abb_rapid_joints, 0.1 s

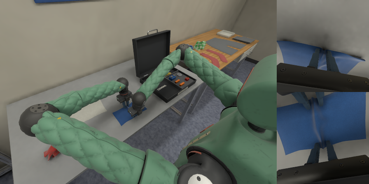R joints 97 22 -109 125 -105 75 -75, 563 62 15, 17 0 -99, 0 -100 0, 21. L joints 99 33 -112 109 -79 74 72, 675 60 15, -17 0 -98, 0 -100 0, 21. Torso joints 596. Base. Camera 144 409 772, 54 -48 -69, -64 -77 4
T_ROB_R: MoveAbsJ [96.7,22.0,-109.0,124.7,-104.7,75.3,-74.8], vmax, fine, tool0;
T_ROB_R: g_MoveTo 21.0;
T_ROB_L: MoveAbsJ [98.9,32.7,-112.0,109.2,-78.9,74.0,72.1], vmax, fine, tool0;
T_ROB_L: g_MoveTo 21.0;
Set_torso [596.2];
Set_base [0.0,0.0,0.0];

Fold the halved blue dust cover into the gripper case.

T_ROB_R: MoveAbsJ [96.7,22.1,-109.0,124.7,-104.8,75.3,-74.9], vmax, fine, tool0;
T_ROB_R: g_MoveTo 16.0;
T_ROB_L: MoveAbsJ [98.9,32.7,-112.0,109.1,-78.9,73.9,72.1], vmax, fine, tool0;
T_ROB_L: g_MoveTo 15.0;
Set_base [0.0,-0.2,0.0];
